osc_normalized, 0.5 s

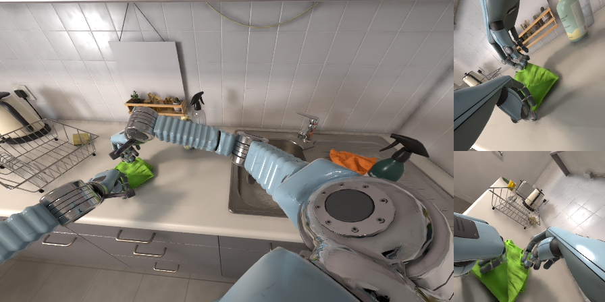R 649 -46 97, 0 0 -100, 95 32 0, 0, tips 16 81 124, 24 88 127, 6 89 127, -11 90 123, -28 93 106. L 586 22 18, 0 0 -100, -97 24 0, 18, tips 17 -71 126, 25 -106 127, 6 -106 127, -11 -107 122, -28 -110 106. Camera 104 -55 481, 58 -49 -65, -65 -76 0

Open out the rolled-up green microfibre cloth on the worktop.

[0.000, 0.001, 0.000, 0.000, 0.000, 0.000, 1.00, 0.000, 0.000, 0.000, 0.000, 0.000, 0.000, 0.000, 0.000, 0.000, 0.000, 0.000, 0.000, 0.000, 0.000, 0.000, 0.000, 0.001, 0.000, -0.001, -0.003, 0.000, 0.94, 0.000, -0.025, -0.003, 0.000, 0.062, -0.002, 0.000, 0.065, -0.002, 0.000, 0.060, 0.001, -0.001, 0.060, 0.000]
